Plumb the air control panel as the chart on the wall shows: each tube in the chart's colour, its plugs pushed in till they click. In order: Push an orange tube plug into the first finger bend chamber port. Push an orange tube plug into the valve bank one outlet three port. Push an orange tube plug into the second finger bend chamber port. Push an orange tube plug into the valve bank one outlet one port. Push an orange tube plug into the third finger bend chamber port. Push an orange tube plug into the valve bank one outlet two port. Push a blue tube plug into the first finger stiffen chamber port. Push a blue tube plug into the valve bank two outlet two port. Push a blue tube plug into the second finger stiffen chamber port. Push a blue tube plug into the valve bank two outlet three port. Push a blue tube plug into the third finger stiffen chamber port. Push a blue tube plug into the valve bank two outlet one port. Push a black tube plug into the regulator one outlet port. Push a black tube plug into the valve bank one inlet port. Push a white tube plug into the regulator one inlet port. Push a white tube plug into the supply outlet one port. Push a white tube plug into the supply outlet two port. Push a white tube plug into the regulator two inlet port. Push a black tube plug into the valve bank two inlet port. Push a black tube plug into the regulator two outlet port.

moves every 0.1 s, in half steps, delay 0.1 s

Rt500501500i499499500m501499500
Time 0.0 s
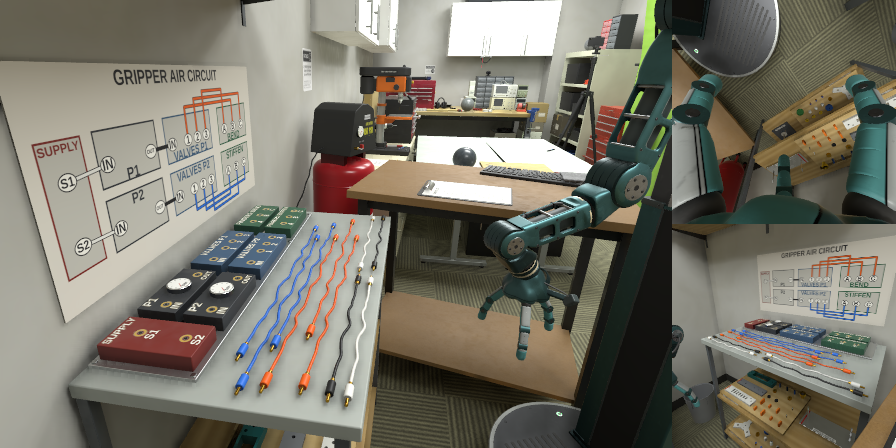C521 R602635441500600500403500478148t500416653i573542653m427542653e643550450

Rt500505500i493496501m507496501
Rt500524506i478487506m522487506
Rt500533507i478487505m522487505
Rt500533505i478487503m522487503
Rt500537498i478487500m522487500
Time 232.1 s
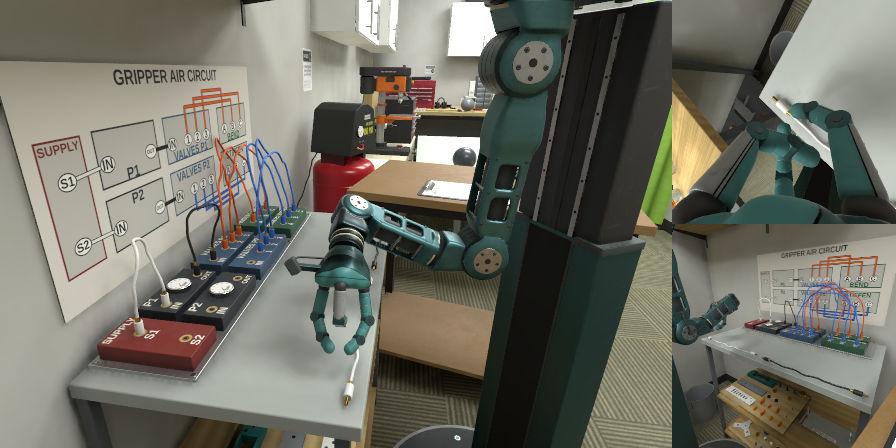C521 R501602383494584446513555583027t500529607i515509653m484509652e571580428

R509524494
hold
hold
hold
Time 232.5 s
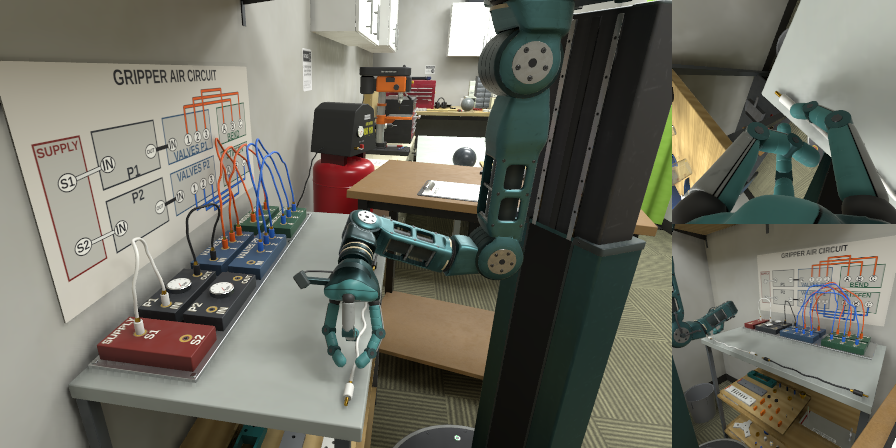C521 R504606382495581442520558579027t500530606i515509653m484509652e576580428

hold
hold
R499512494503498507500
R498526489505494513500
R499532487505496511500
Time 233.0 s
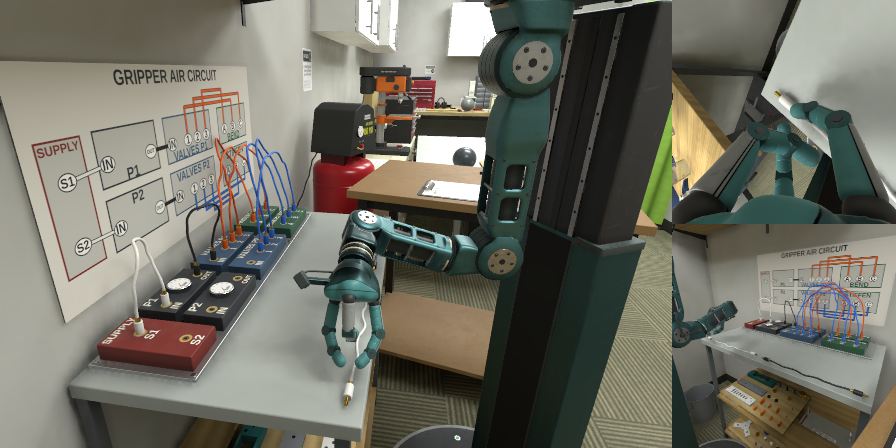C521 R504608381493582443517557580027t500529607i515509653m484509652e577580428

R499528492
R500524497
R500518500
R500510500
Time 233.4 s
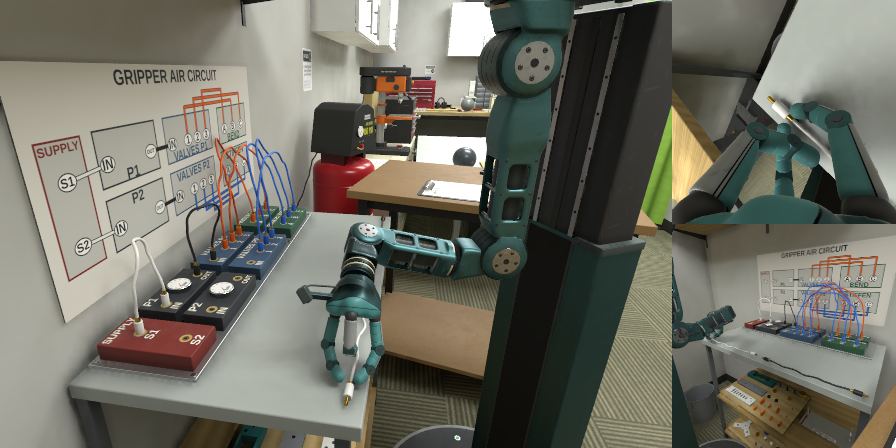C521 R504613380491582444514557581027t500530606i515509653m484509652e577580428

hold
hold
hold
Ri483490491m516491493
Ri482489489m518490490
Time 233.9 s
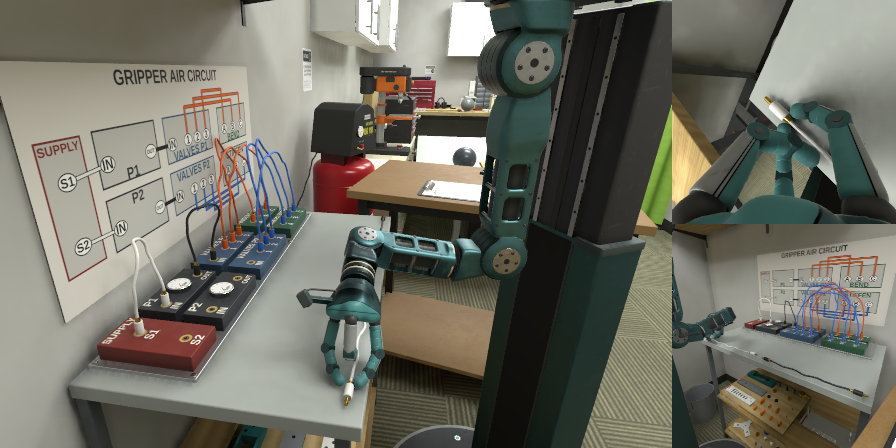C521 R504614380491582444514557581027t500530606i515509653m484509652e577580428

Ri483490489m517490489
Ri483490487m518490487
hold
hold
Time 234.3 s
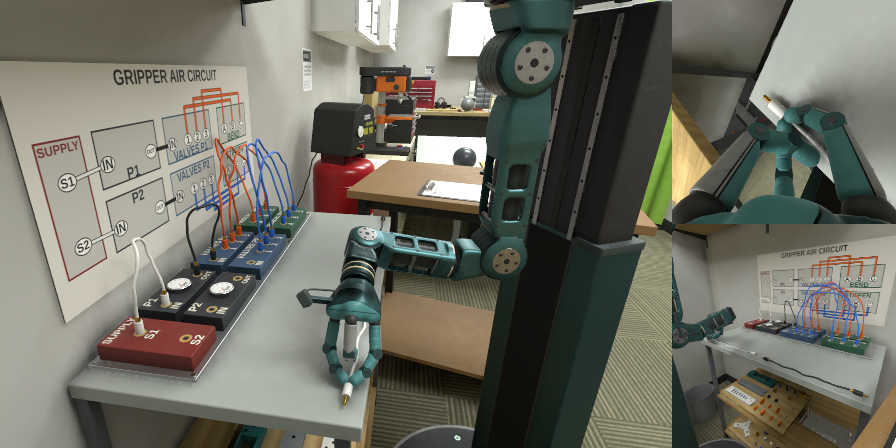C521 R504614380491582444514557581015t500529607i508505649m492505649e578580428

Rt500500499
hold
hold
hold
hold
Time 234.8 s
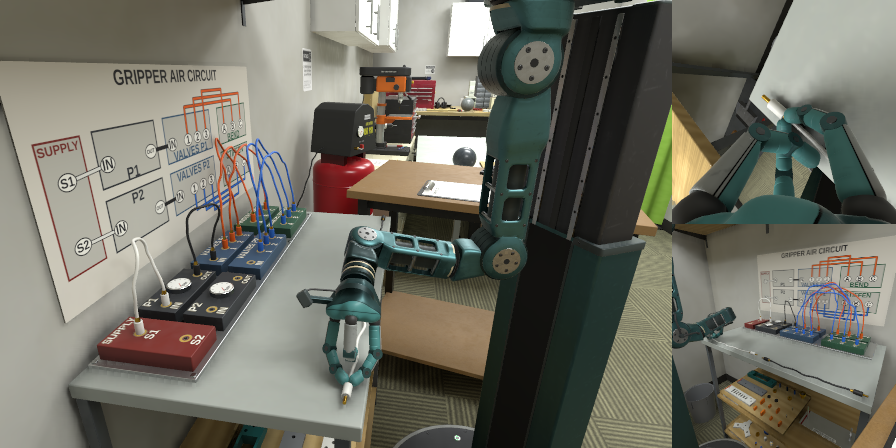C521 R504614380491582444514557581015t500529606i508505649m492505649e577580428

R499474502505500503500
R497450505511500505500
R498440513527502514500
R497446522541504521500
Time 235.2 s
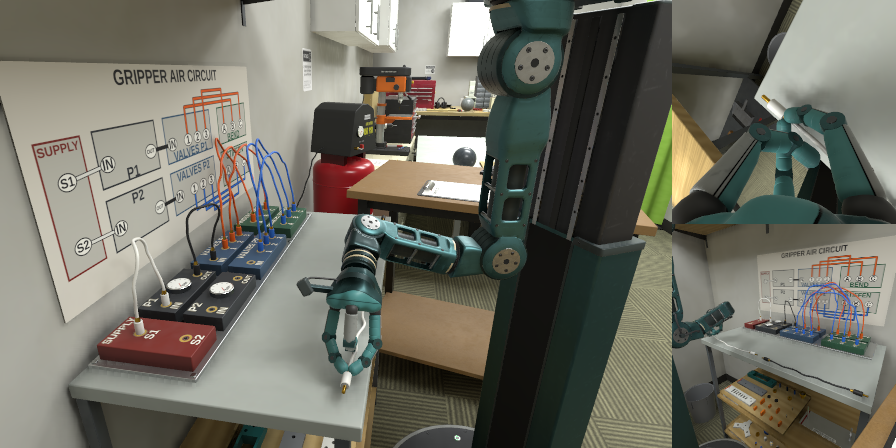C521 R503606381486587452512549586015t500529606i508505649m492505649e577580428

R495456528548504526500
R488468531548504529500
R482476529548502529500
R476480527549500527500
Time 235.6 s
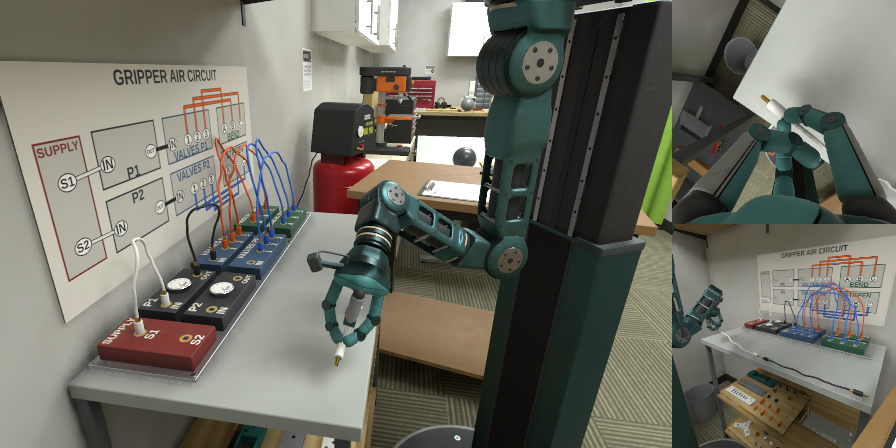C521 R500599388467593485507519598015t500529606i508505649m492505649e577580429

R470480525550498526500
R466482525552498527500
R462486527550496526500
R461490529550492526500
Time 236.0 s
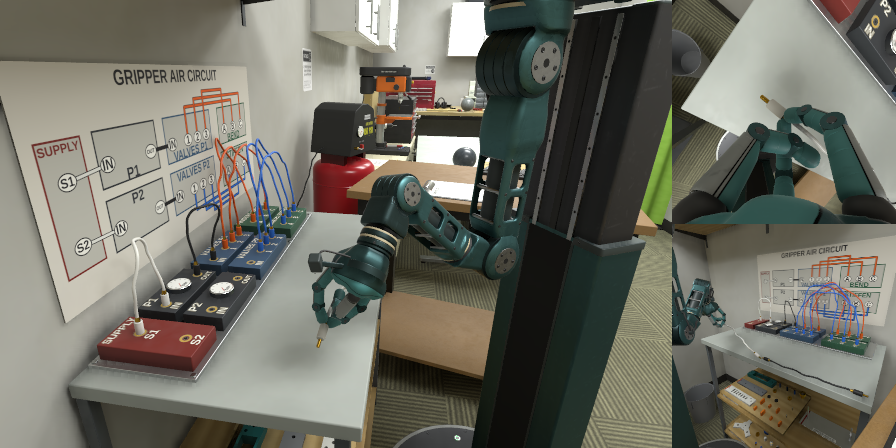C521 R494596394451586514505487599015t500529606i508505649m492505649e573580428

R455494532552490524500
R450498536551488521500
R445502540551484518500
R443504540552480517500
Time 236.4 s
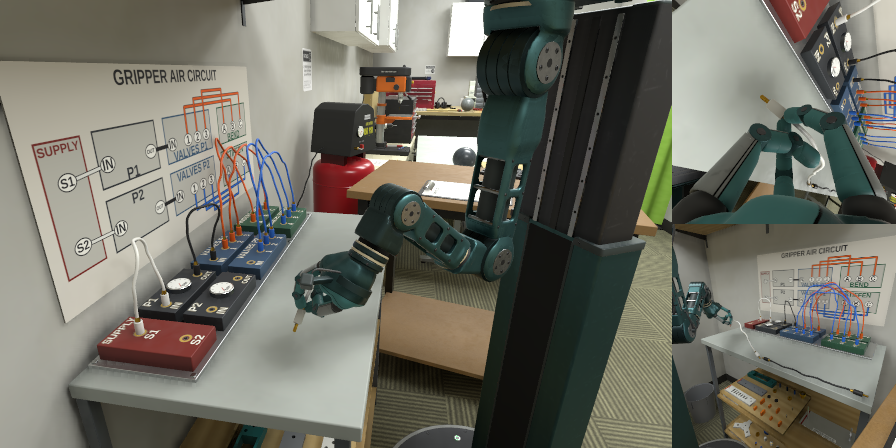C521 R484594402436567538503453588015t500529606i508505649m492505649e570580426

R439508538550476516500
R434510535548472512500
R431510530544468507500
R425510523543466501500
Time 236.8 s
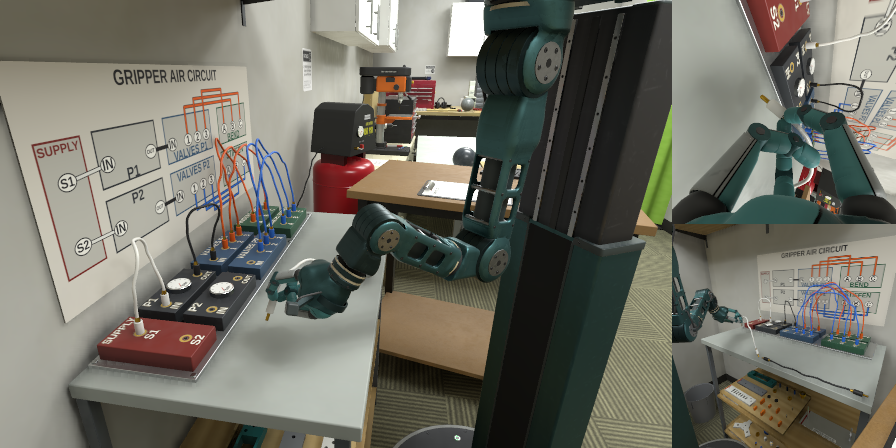C521 R470595409423545545494425566015t500529606i508505649m492504649e568580425

R421506508541462497500
R420500493539460493500
R419490473535458488500
R419482458533458484500
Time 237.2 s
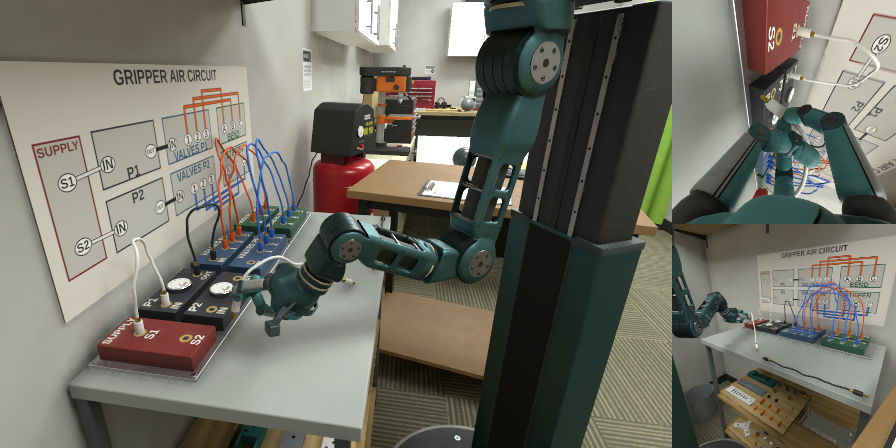C521 R451595409412536531475409533015t500529606i508505649m492504649e555578421

R424482452530462482500
R430486454524468483500
R445500467515478486500
R461512482506488492500
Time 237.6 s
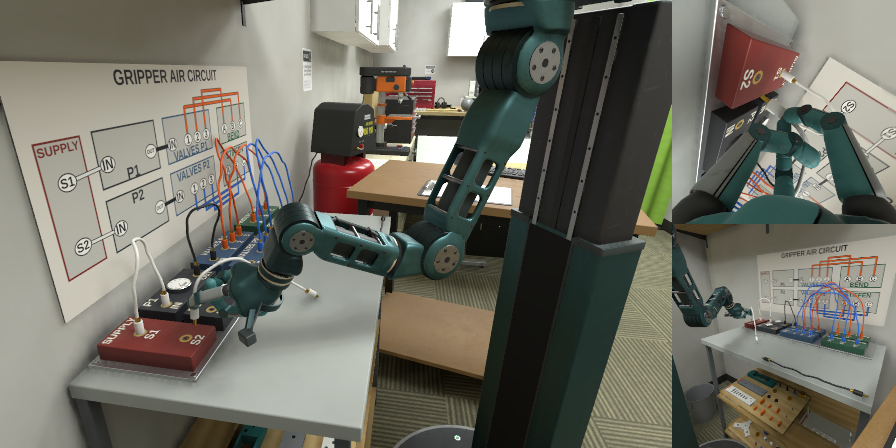C521 R436593399411542518459409509015t500529606i508505649m492504649e539571414

R480512493502494497500
hold
R502500501
hold
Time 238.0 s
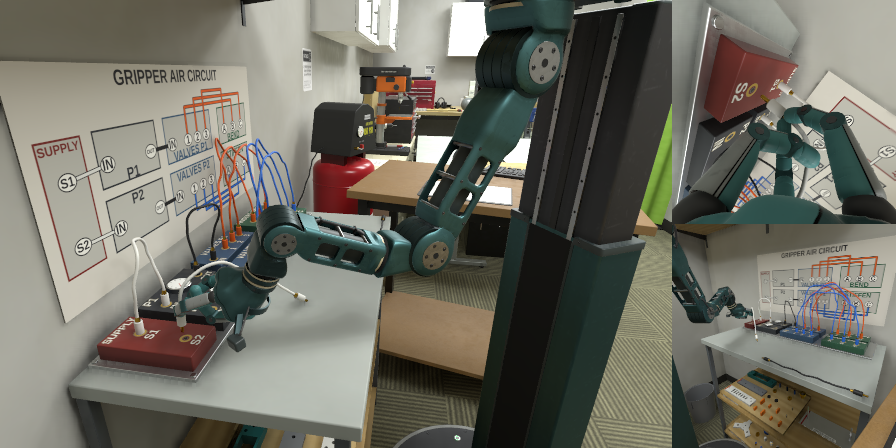C521 R433595398411543516458410507015t500529606i508505649m492504649e537570414

hold
hold
R501506498499500494500
R501514498500498490500
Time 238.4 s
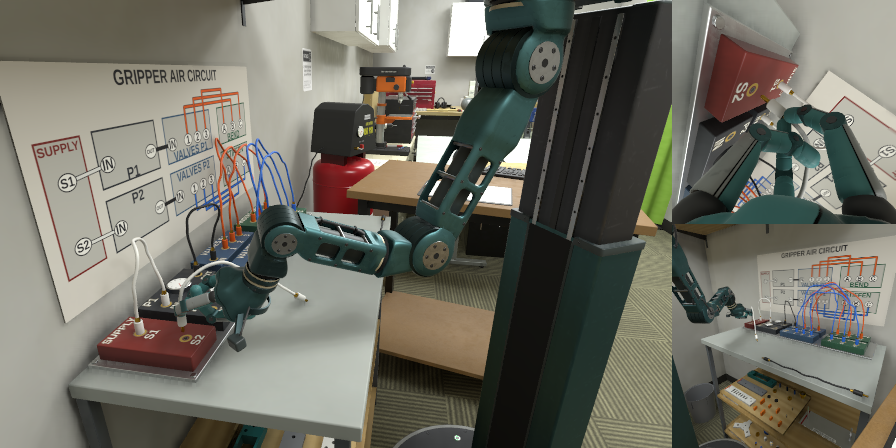C521 R434595398412544515457410508015t500529606i508505649m492504649e537570414

R501514498
R500514500502500497500
R500512500
R500512500
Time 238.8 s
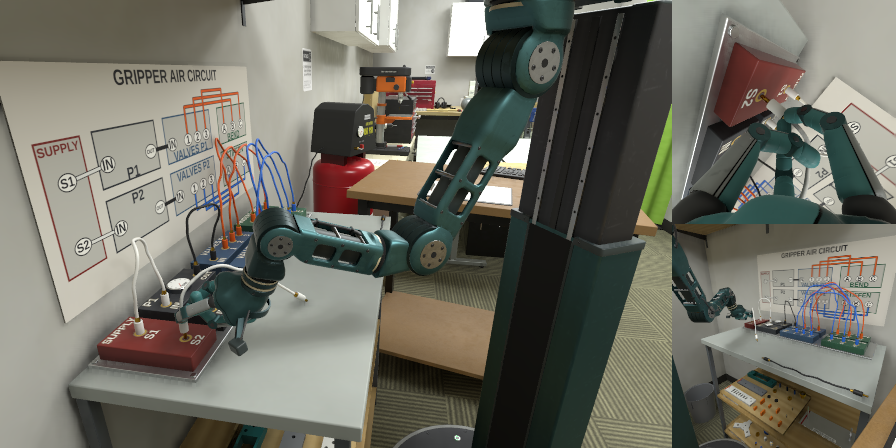C521 R434598398413547515454412507015t500529606i508505649m492504649e536570414

R500514500
R500516500
hold
hold
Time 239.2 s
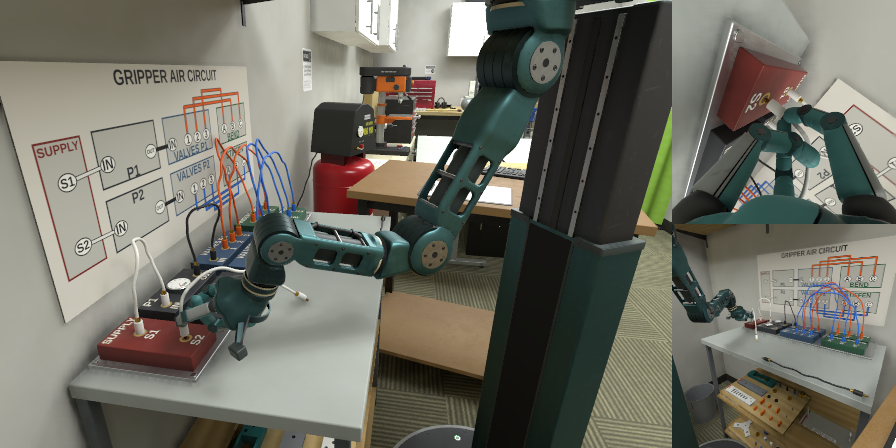C521 R434600398413546515454411507015t500529606i508505649m492505649e536570414

R500506500
hold
hold
hold
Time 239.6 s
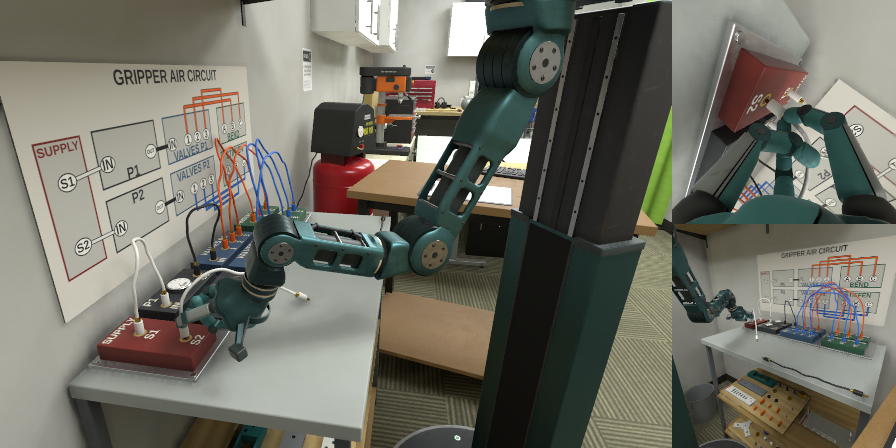C521 R434600398413546515454411507015t500529606i508505649m492505649e536570414

hold
R500512500
R502520501
R502528501
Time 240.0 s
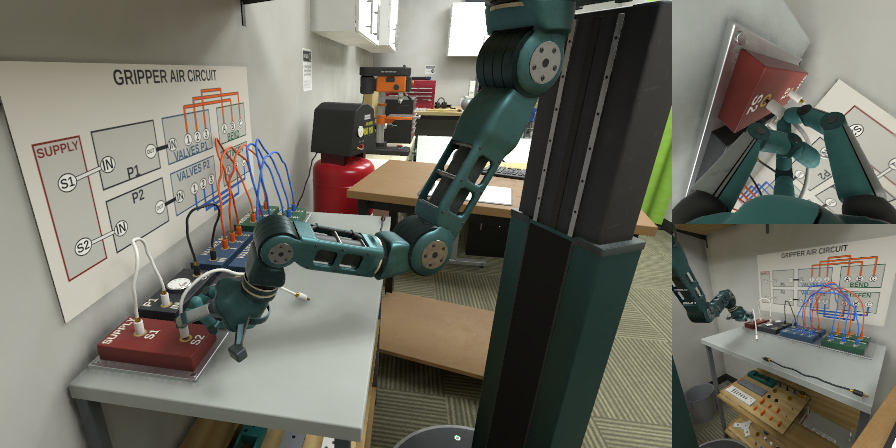C521 R433600398413546515455411507015t500529606i508505649m492505649e536570414

R503534500500500497500
R503538500
R500538500
hold
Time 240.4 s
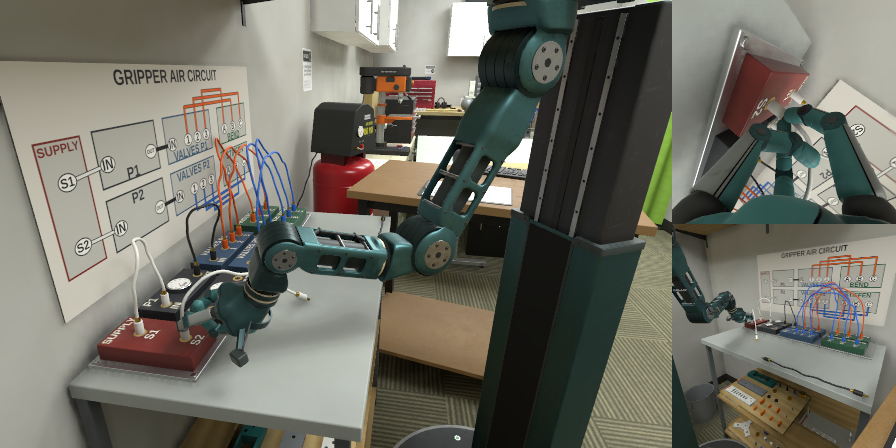C521 R434602398411544515457410507016t500529606i508505649m492505649e537570414

R500532500
R500514500
R500496500
R499492502
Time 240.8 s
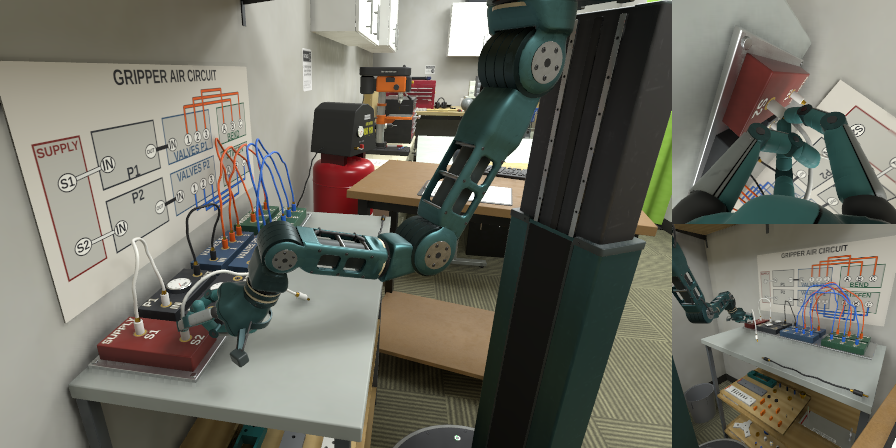C521 R434602398413546515455411507015t500529606i508505649m492505649e537570414

hold
hold
Rt500500501i487492491m513492491
Rt500500499i509505499m491505499
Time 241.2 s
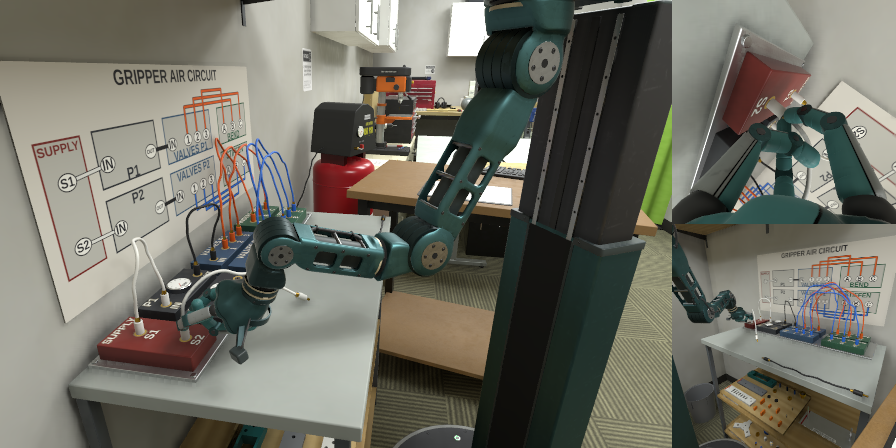C521 R434602398413547515453412507015t500529606i508505649m492504649e537570414

hold
Ri509505499m491505499
Ri508505502m492505502
Ri502501503m498501503
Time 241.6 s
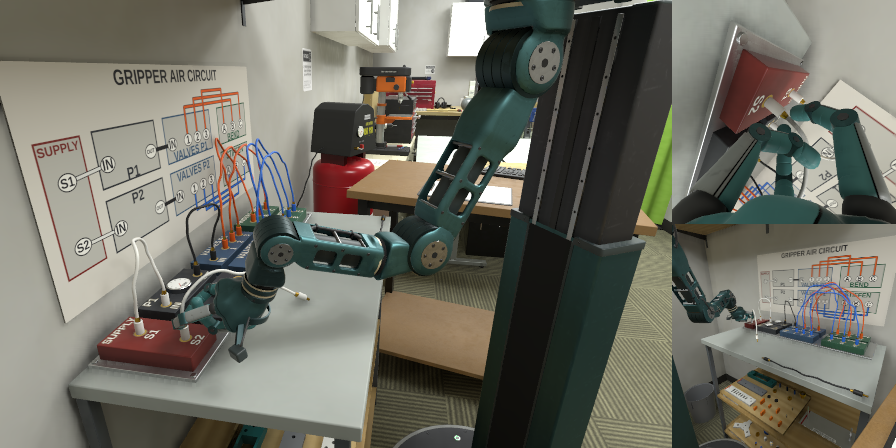C521 R434601398413547515454412507029t500529605i517510648m484510648e536570414

Rt500500502i499499504m501500504
hold
hold
Ri499499501m501499501
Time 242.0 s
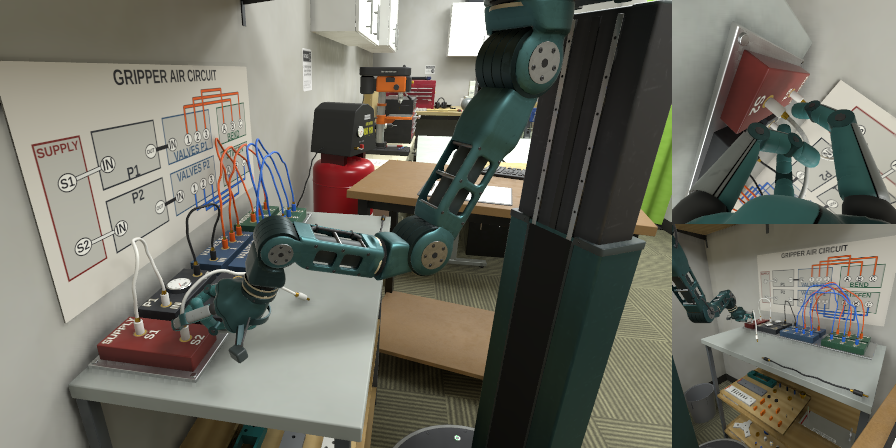C521 R434601398413547515454412507028t500529607i516509652m484509652e536570414

hold
hold
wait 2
R500502500e500492500
Re502482501
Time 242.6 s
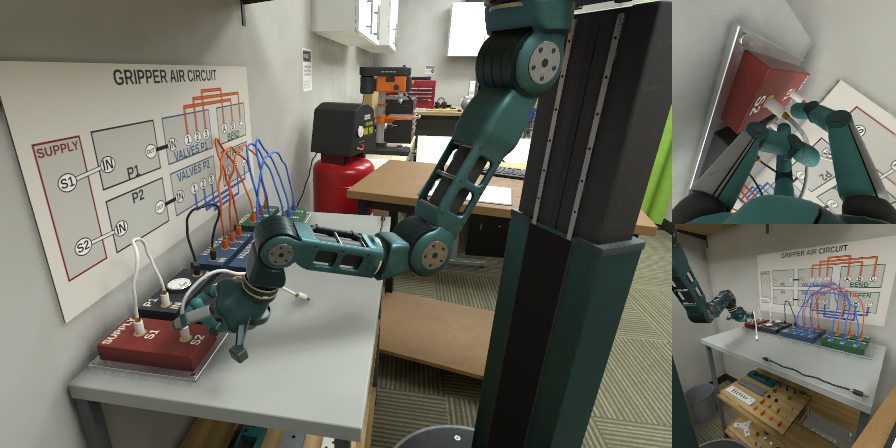C521 R434601398413547515454412507027t500529607i516509653m484509653e537570414

Re503474502
Re503470502
Re502466501
Re502462501
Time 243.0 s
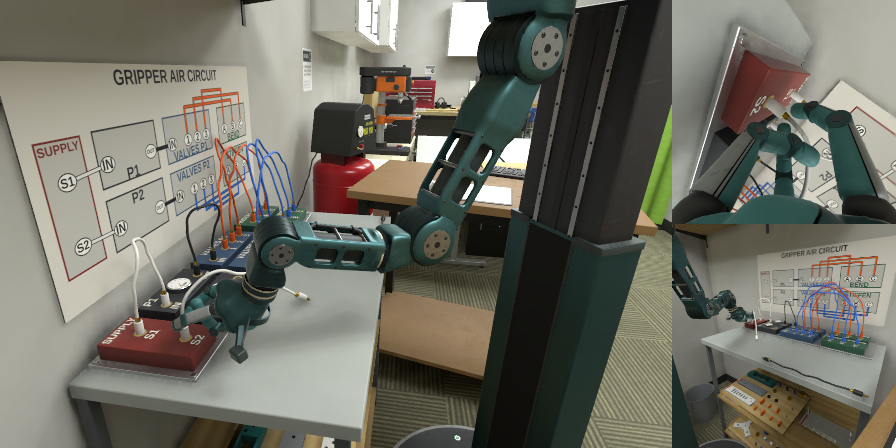C521 R434601398413547515454412507027t500529607i516509653m484509653e537563414

Re502464501
R500500500e500468500
R500498500e500474500
Re500482500
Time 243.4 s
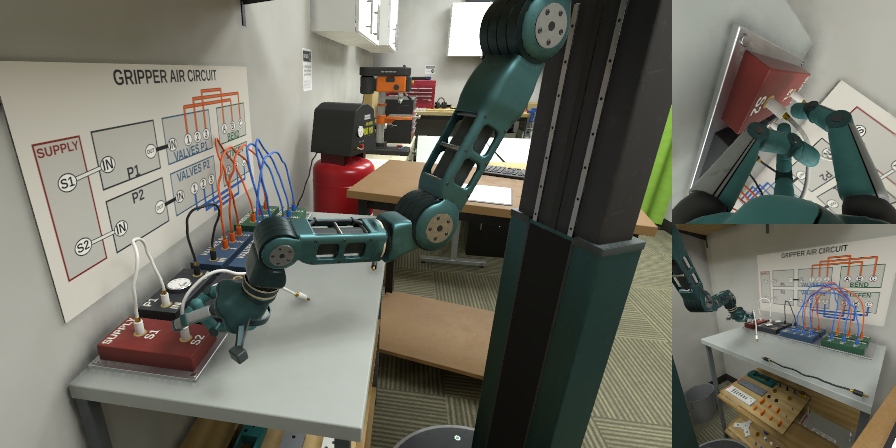C521 R434601398413547515454412507027t500529607i516509653m484509653e537557414

hold
hold
hold
hold
hold
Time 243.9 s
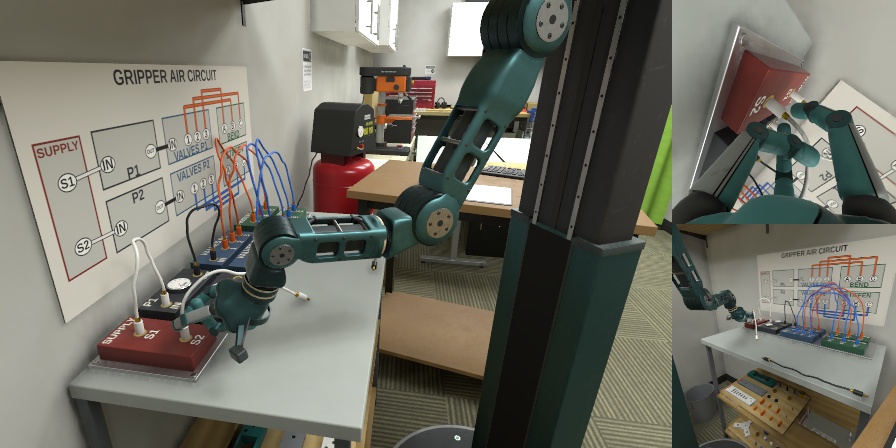C521 R434601398413547515454412507027t500529607i516509653m484509653e537556414

R525492496501498498500
R553482493504492498500
R584472502509478494500
R601466517514466488500
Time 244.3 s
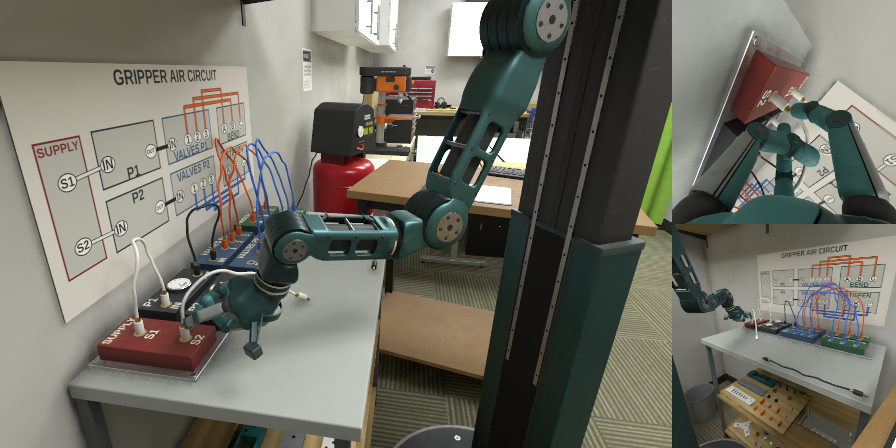C521 R441599397413548512452412503027t500529607i516509653m484509653e542558415

R603464538518458485500
R593466553519454484500
R578472567518452481500
R565476575519450479500
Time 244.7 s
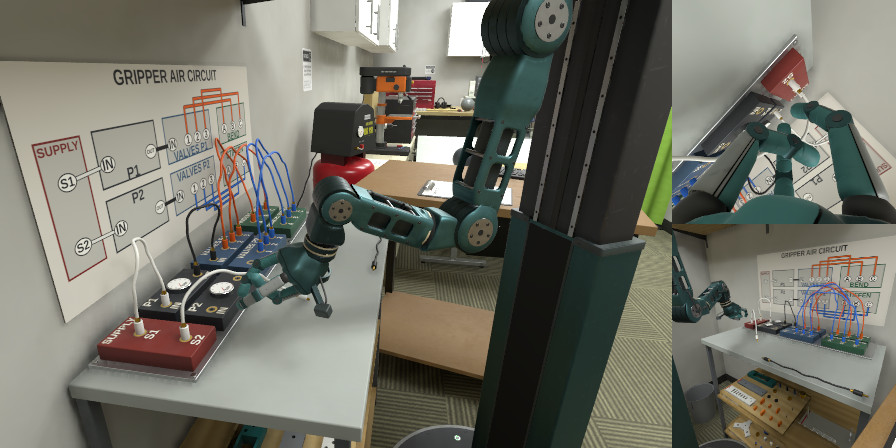C521 R462592405418557492446419477027t500529607i516509653m484509653e558563423

R552486583517450480500
R539494588517450480500
R524506595517450480500
R513514597515450479500
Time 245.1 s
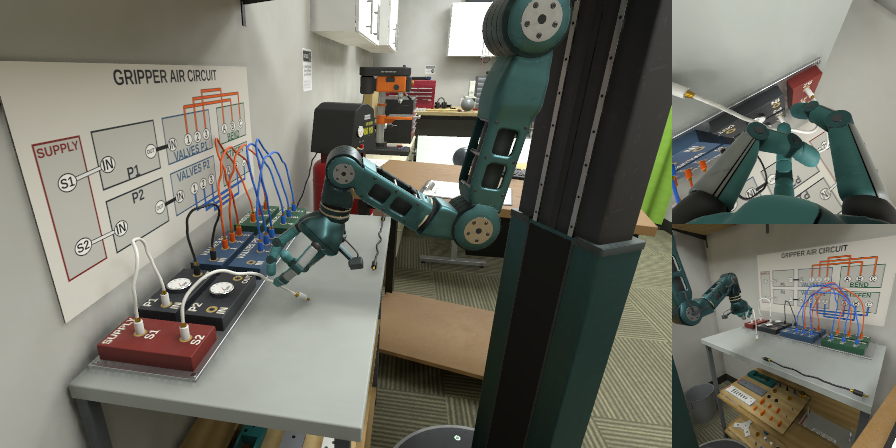C521 R472589422434570472449431448027t500529607i516509653m484509653e562564428

R501526593513452475500
R494532586513456470500
R488534572513458468500
R483534559512462462500
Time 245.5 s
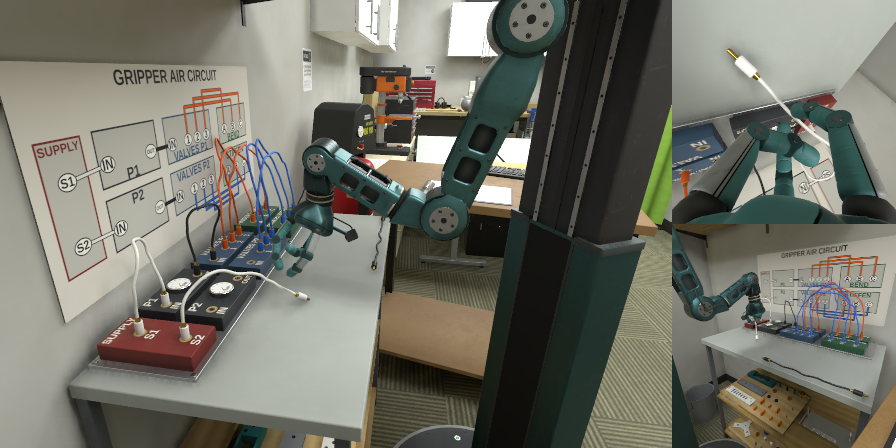C521 R473596442465584460461447425027t500529607i516509653m484509653e547560435

R479530544510466458500
R477524533510470454500
R480514522510476451500
R485508514510480451500
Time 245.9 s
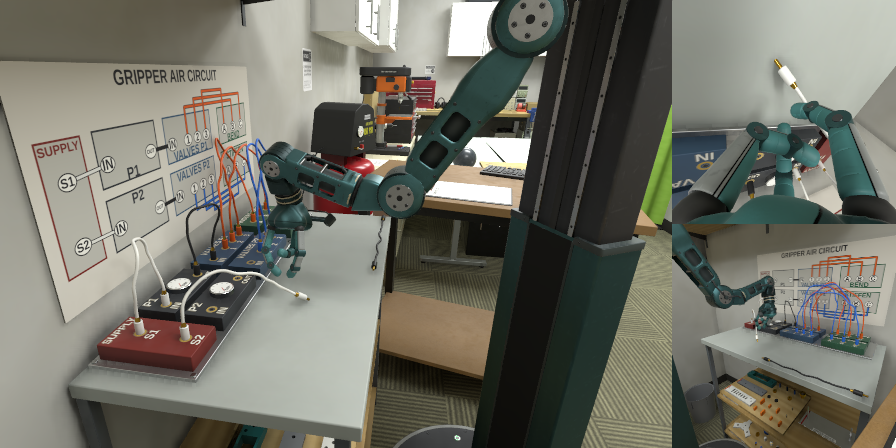C521 R470602450503592461464465413027t500529607i516509653m484509653e525549440

R500504503508484454500
R512502496507490459500
R523508492505496469500
R525512488502500480500
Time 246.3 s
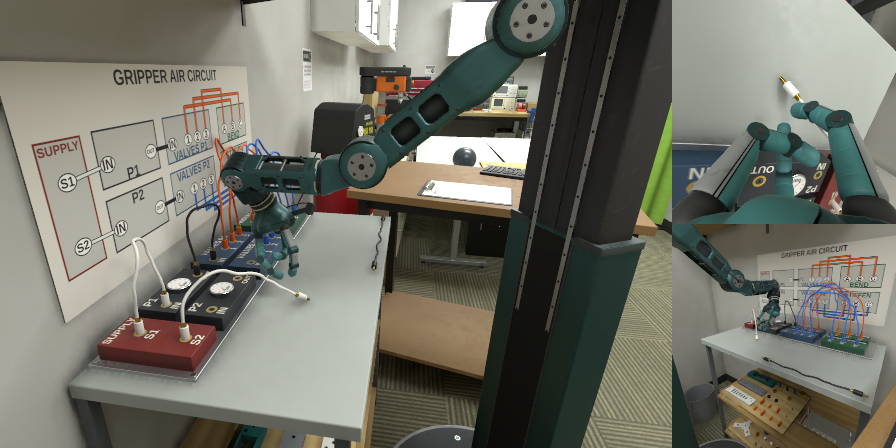C521 R471602450531589466464478409027t500529607i516509653m484509653e512538441

R517512493501502488500
R505504496
hold
hold
